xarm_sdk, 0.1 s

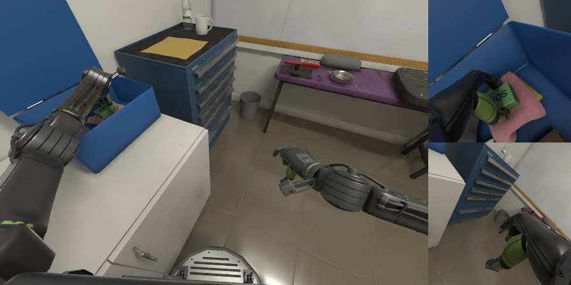R 401 -198 61, 28 8 -96, 94 16 28, 54, tips 15 -1 125, 15 94 125, 7 43 74, -10 41 66, -21 39 60. L 677 518 69, 11 7 -99, -43 -89 -11, 47, tips 15 -17 125, 24 -78 125, 7 -79 125, -10 -43 56, -22 -42 51. Base. Head 3 49. Camera 100 4 518, 66 3 -75, 5 -100 0
right.set_servo_cartesian([401.1, -197.9, 61.3, 163.5, -1.7, 100.3])
right.set_gripper_position(481)
right.move_thumb(15.1, -0.5, 124.5)
right.move_index(14.8, 94.1, 125.5)
right.move_middle(6.6, 43.4, 74.4)
right.move_ring(-9.8, 40.7, 66.2)
right.move_little(-21.2, 39.1, 59.5)
left.set_servo_cartesian([677.2, 517.9, 68.6, -173.5, -3.8, -26.2])
left.set_gripper_position(415)
left.move_thumb(14.7, -16.6, 124.5)
left.move_index(24.0, -78.4, 125.1)
left.move_middle(6.8, -78.5, 125.0)
left.move_ring(-10.1, -43.4, 55.9)
left.move_little(-22.2, -41.8, 50.6)
base.move(0.0, 0.0, 0.0)
head.move(2.8, 48.7)

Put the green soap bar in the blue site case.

right.set_servo_cartesian([401.1, -197.9, 61.4, 163.4, -1.7, 100.3])
right.set_gripper_position(482)
right.move_index(14.8, 93.4, 125.4)
right.move_ring(-9.9, 40.7, 66.3)
right.move_little(-20.4, 39.0, 59.4)
left.set_servo_cartesian([677.1, 518.0, 68.3, -172.8, -3.9, -26.3])
left.set_gripper_position(382)
left.move_thumb(14.7, -15.6, 124.5)
left.move_index(24.0, -80.4, 125.1)
left.move_middle(6.8, -80.6, 125.0)
left.move_ring(-10.1, -39.4, 61.9)
left.move_little(-21.2, -39.8, 56.7)
head.move(2.7, 48.7)
